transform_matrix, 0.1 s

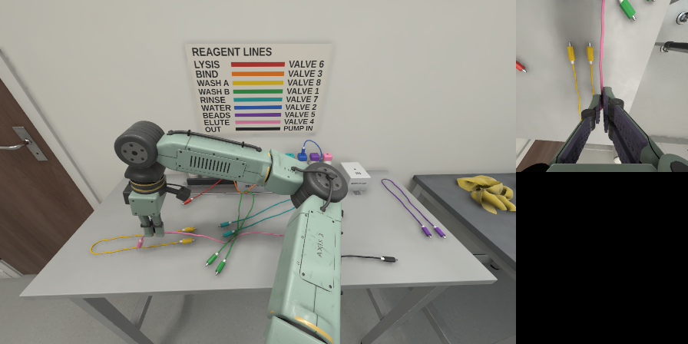R 532 303 957, -4 20 -98, -97 -24 -1, 3. Base. Head 6 36. Camera 243 9 1363, 81 8 -58, 10 -100 0
matrix: 0.240 -0.970 -0.042 0.532 -0.950 -0.244 0.197 0.303 -0.201 -0.007 -0.980 0.957; gripper: 0.003
base: 0.000 0.000 0.000
head: 0.100 0.621

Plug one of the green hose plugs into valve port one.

matrix: 0.300 -0.953 -0.045 0.523 -0.941 -0.304 0.152 0.305 -0.159 -0.003 -0.987 0.932; gripper: 0.000
head: 0.099 0.623
